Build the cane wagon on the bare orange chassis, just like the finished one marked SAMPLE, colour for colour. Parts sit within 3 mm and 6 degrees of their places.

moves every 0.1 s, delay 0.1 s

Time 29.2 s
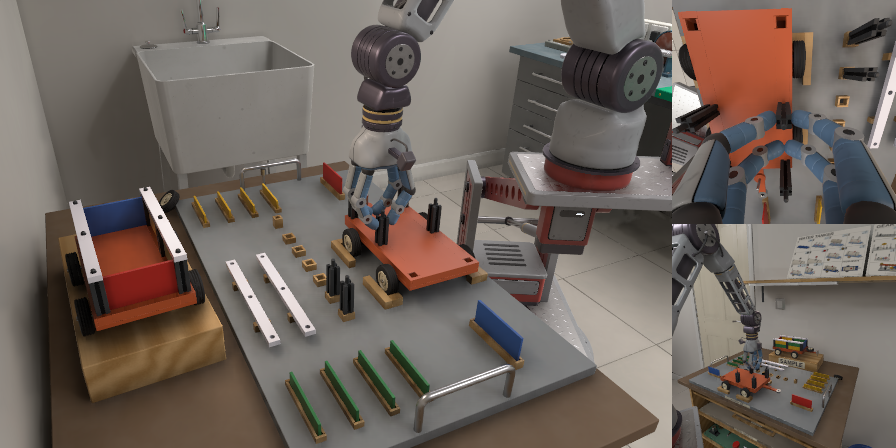C529 R518609450499600500409499458015t518485645i518516646m482508644r482493643e573474479

Rt500496501i500504500m500510502r500490502
R500493500i500501501m500507502r500493502
R500483500
R496472496
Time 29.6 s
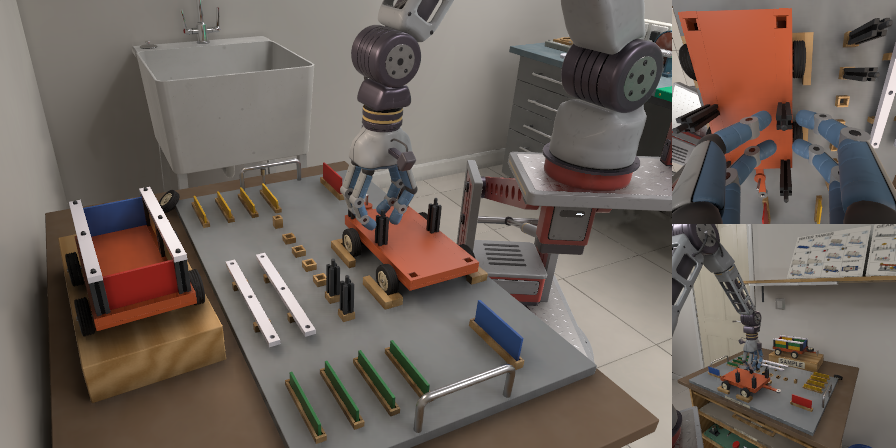C529 R518608450500600500409500458026t518479646i518521646m482518646r482482645e573474479

R490467490r500499501
R480477479m500501500
R470494470r500499500
R465515464
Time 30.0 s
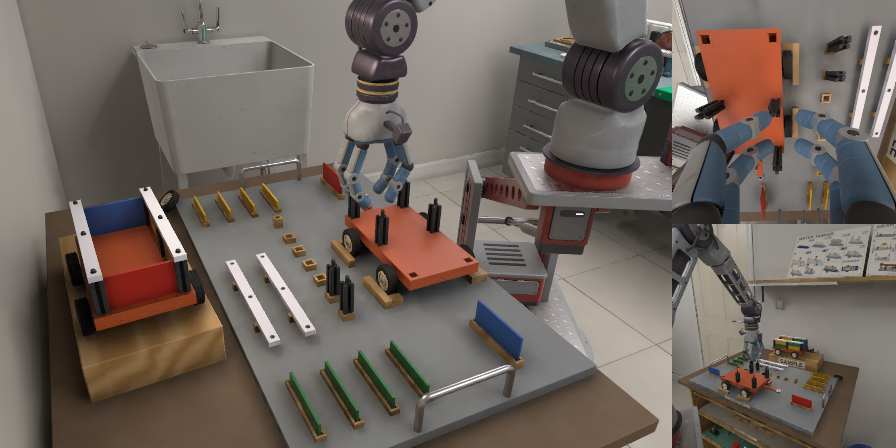C529 R514597446499600499409499458025t518479646i518520647m482520646r482480647e577472480

R465526464
R472530471500499500500
R480525480
R489515490
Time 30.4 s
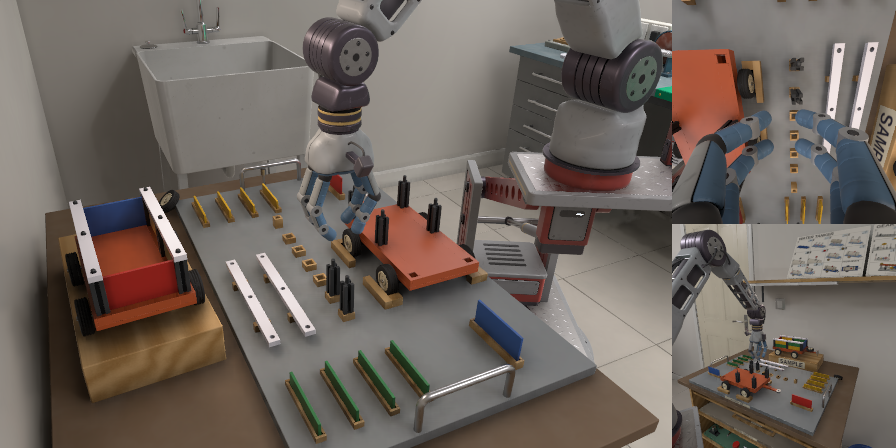C529 R501606432500600500409500458025t518479646i518520647m482520646r482480646e564483470

hold
hold
hold
R500500500
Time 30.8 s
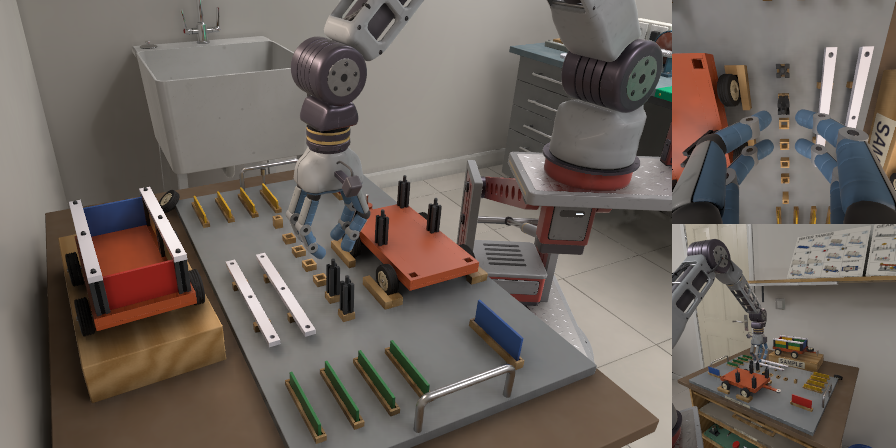C529 R498609430500600500410500457025t518479646i518520647m482520646r482480646e561487468

R500503500
R500510500
R501517500500501500500
R500520500
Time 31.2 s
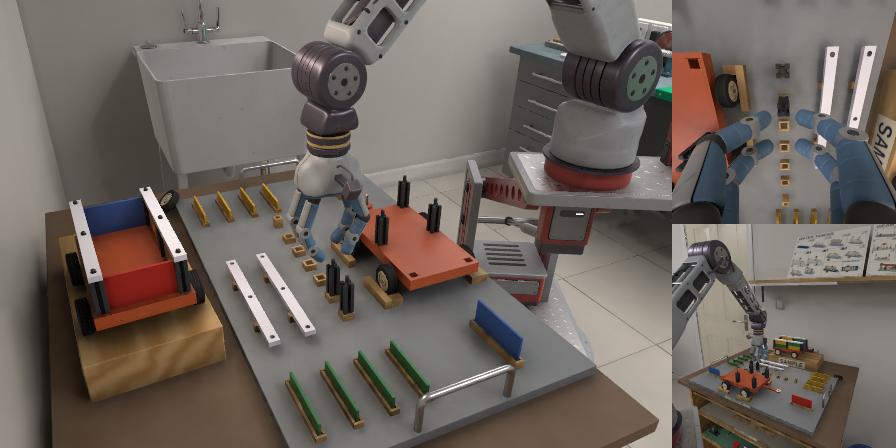C529 R498612430500600500410500457025t518479646i518520647m482520646r482480646e560487467

R500518500t500502500i500496499m500498500r500502500
R500513500t500504500i500494499m500495500r500504500
R500508500t500504500
Rt500504500i500495500m500495500r500504500
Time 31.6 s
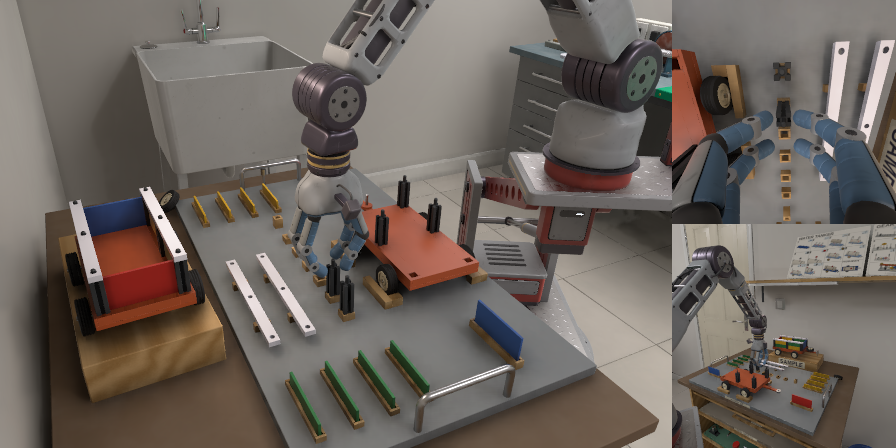C529 R499618430500600500409500458019t518482646i518517646m482518646r482482646e558490466

Rt500504500i500496500m500495500r500504500
Rt500504500r500504500
Rt500500501i500499500m500499500r500502500
Rt500507497i500488495m500489495r500510496
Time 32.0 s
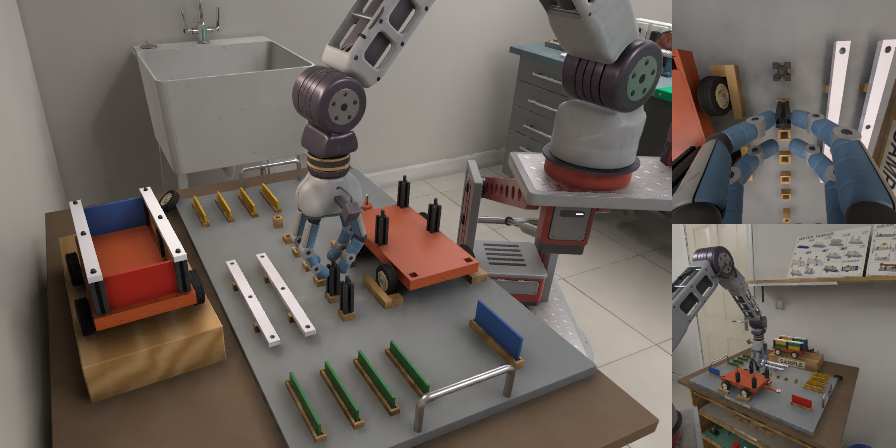C529 R498619430500600500409500458013t518485647i518514647m482513647r482486646e557491466

R501493500t500517492i500474487m500477488r500523489
R503483500t500525485i500465478m500468479r500532480
R515473502t500524487i500466480m500475484r500526484
R531469504t500525487i500466480m500474484r500526484
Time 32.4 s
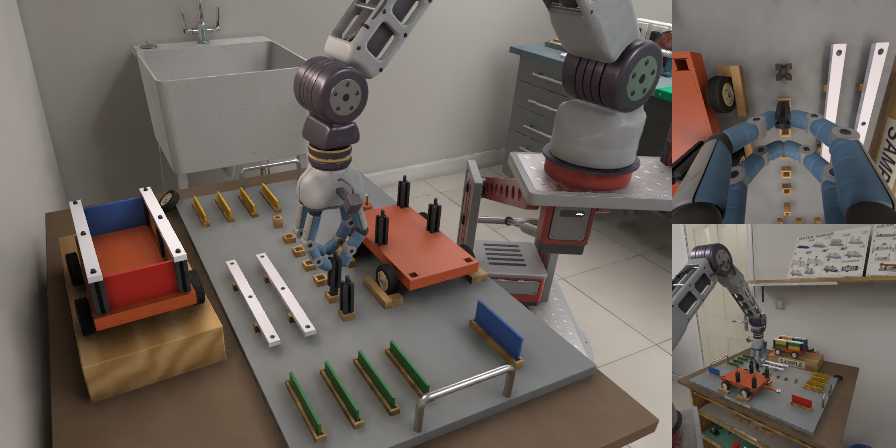C529 R499614430500600500409499458009t518487646i518512645m482504642r482494643e559489466

R548470507
R558475508i500465479
R564482509
R566487509
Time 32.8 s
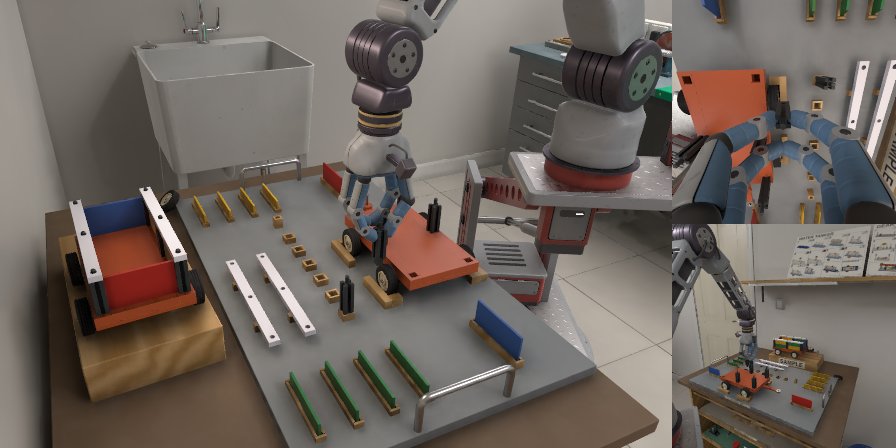C529 R519603433499600500409499458009t518487646i518512646m482504642r482494643e573477471

R566494509
R564499509
R551506507
R535511506
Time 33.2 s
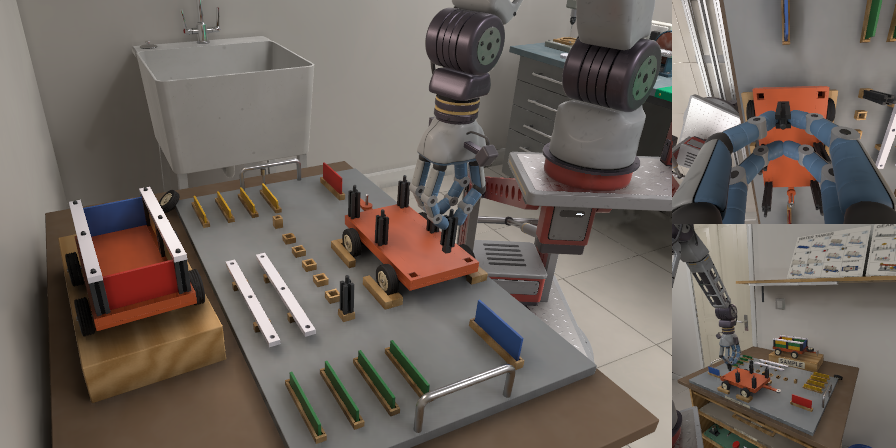C529 R545601437499600500409499458009t518487646i518512646m482504642r482494643e590467477

R517511503
R507505501
hold
hold
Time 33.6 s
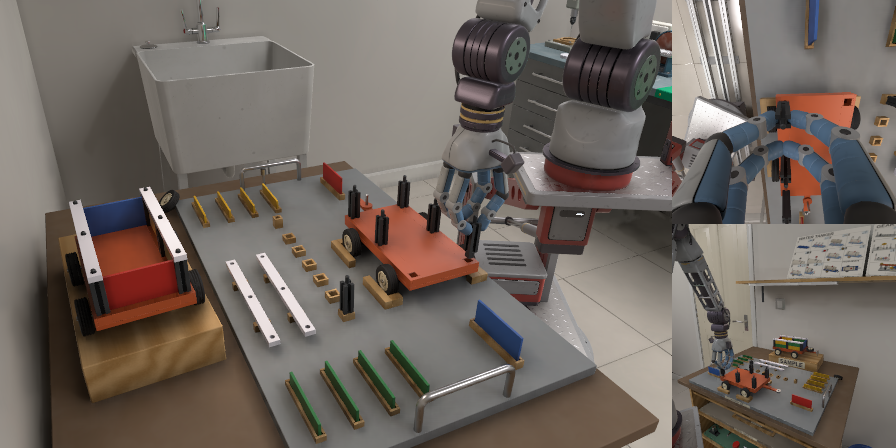C529 R551604438499600500409499458009t518487646i518512646m482504642r482494643e593466477

hold
R500502501
R499505501500500499500
R499508500
R500509500
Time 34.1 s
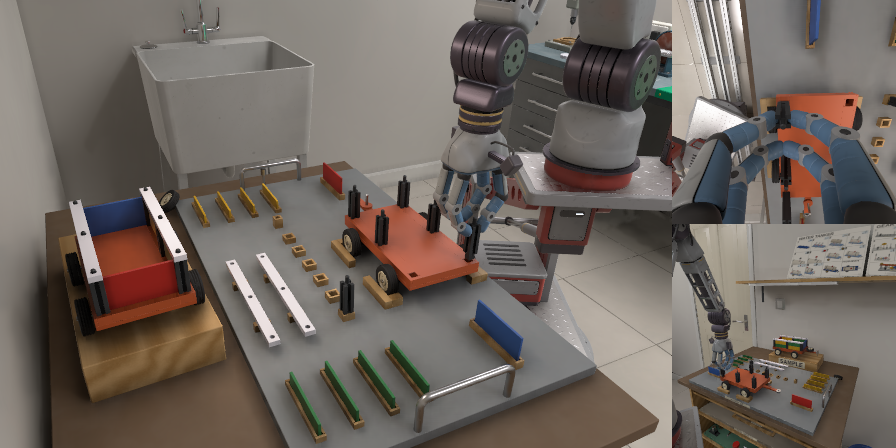C529 R551606438500600500409500458009t518487646i518512646m482504642r482494643e592466477

R501508500
R500506500
hold
R500501500
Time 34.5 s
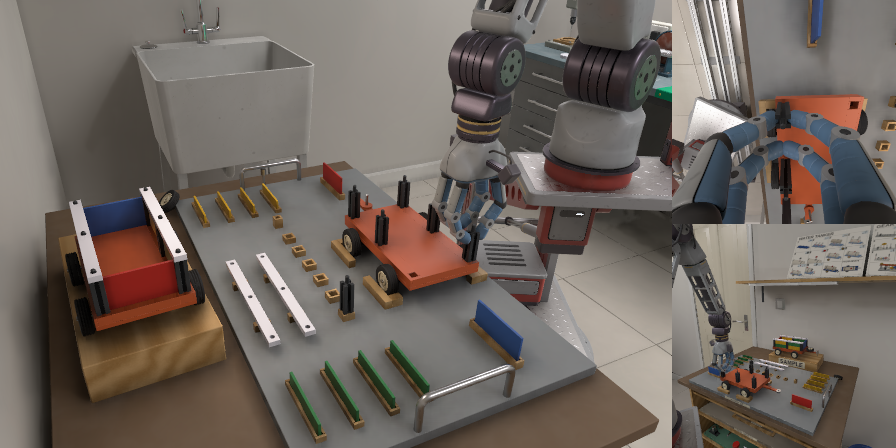C529 R551609438500600500409500458009t518487646i518512646m482504642r482494643e590468475

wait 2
R500501500t500513495i500481492m500487493r500514493
Rt500500499i500499500m500499500r500501500
R500501500t500499500i500501500m500501500r500499500
hold
Rt500500499m500500499r500500499
